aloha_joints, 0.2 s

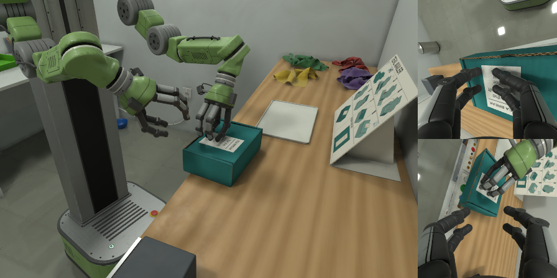R joints 7 -29 69 69 74 -105 -7, 525 -83 986, 37 62 -69, 63 39 68, 59, tips 18 -38 146, 18 37 147, -18 38 147, -18 -38 146. L joints -4 -2 52 50 66 -114 -47, 546 43 894, 5 -49 -87, 5 87 -49, 18, tips 18 15 145, 18 -18 146, -18 -18 146, -18 18 147. Torso joints 764. Base. Camera 990 -545 1317, -52 68 -51, 79 61 2
[-0.071, -0.037, 0.901, 0.868, 1.160, -1.986, -0.824, 0.14, 0.018, 0.015, 0.145, 0.018, -0.018, 0.146, -0.018, -0.018, 0.146, -0.018, 0.018, 0.147, 0.115, -0.505, 1.199, 1.207, 1.299, -1.838, -0.120, 0.47, 0.018, -0.038, 0.146, 0.018, 0.037, 0.147, -0.018, 0.038, 0.147, -0.018, -0.038, 0.146, 0.764, 0.000, 0.000, 0.000]

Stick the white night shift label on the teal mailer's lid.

[-0.072, -0.043, 0.909, 0.874, 1.162, -1.988, -0.821, 0.17, 0.018, 0.019, 0.147, 0.018, -0.018, 0.147, -0.018, -0.018, 0.147, -0.018, 0.019, 0.147, 0.115, -0.504, 1.199, 1.205, 1.299, -1.838, -0.120, 0.48, 0.018, -0.038, 0.146, 0.018, 0.039, 0.147, -0.018, 0.039, 0.147, -0.018, -0.038, 0.146, 0.764, 0.000, 0.000, 0.000]
